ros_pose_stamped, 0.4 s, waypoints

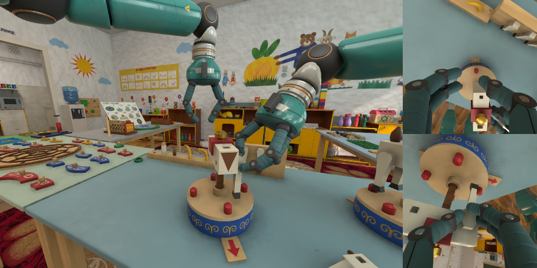R 462 -44 137, -21 58 -79, -83 -54 -17, 8, tips 0 -16 145, 12 3 145, -12 15 147. L 590 48 212, 1 0 -100, 15 -99 0, 25, tips 0 22 145, 12 -20 146, -12 -20 146. Base. Head 6 12. Camera 193 10 250, 97 11 -21, 11 -99 0
right_pose: {position: {x: 0.4622, y: -0.0438, z: 0.1374}, orientation: {x: -0.844, y: 0.427, z: 0.237, w: 0.222}}
right_gripper: {position: 0.0083}
right_thumb: {thumb_x: 0.0000, thumb_y: -0.0163, thumb_z: 0.1452}
right_index: {index_x: 0.0115, index_y: 0.0033, index_z: 0.1447}
right_middle: {middle_x: -0.0115, middle_y: 0.0148, middle_z: 0.1474}
left_pose: {position: {x: 0.5905, y: 0.0484, z: 0.2125}, orientation: {x: 0.997, y: 0.076, z: 0.003, w: 0.001}}
left_gripper: {position: 0.0247}
left_thumb: {thumb_x: 0.0000, thumb_y: 0.0216, thumb_z: 0.1451}
left_index: {index_x: 0.0115, index_y: -0.0201, index_z: 0.1463}
left_middle: {middle_x: -0.0115, middle_y: -0.0203, middle_z: 0.1461}
base: {forward: 0.0000, left: 0.0000, turn_left: 0.000}
head: {pan: 0.111, tilt: 0.209}

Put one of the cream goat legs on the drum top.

right_pose: {position: {x: 0.4621, y: -0.0442, z: 0.1373}, orientation: {x: -0.844, y: 0.427, z: 0.237, w: 0.222}}
right_gripper: {position: 0.0085}
right_thumb: {thumb_x: 0.0000, thumb_y: -0.0174, thumb_z: 0.1452}
right_index: {index_x: 0.0115, index_y: 0.0043, index_z: 0.1447}
right_middle: {middle_x: -0.0115, middle_y: 0.0159, middle_z: 0.1474}
left_pose: {position: {x: 0.5904, y: 0.0483, z: 0.2125}, orientation: {x: 0.997, y: 0.076, z: 0.003, w: 0.001}}
left_gripper: {position: 0.0253}
left_thumb: {thumb_x: 0.0000, thumb_y: 0.0219, thumb_z: 0.1452}
left_index: {index_x: 0.0115, index_y: -0.0205, index_z: 0.1464}
left_middle: {middle_x: -0.0115, middle_y: -0.0206, middle_z: 0.1462}
base: {forward: 0.0002, left: 0.0000, turn_left: 0.000}
